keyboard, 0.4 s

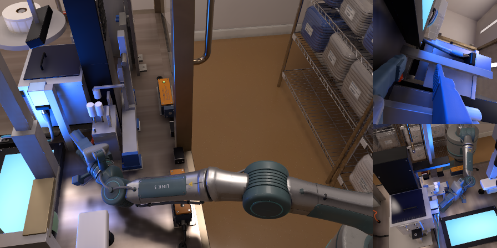R -329 759 656, -64 -3 77, 1 -100 -3, 62. Camera 848, 0 73 68, 100 0 0

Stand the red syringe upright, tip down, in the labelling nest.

> d3 s20 q7
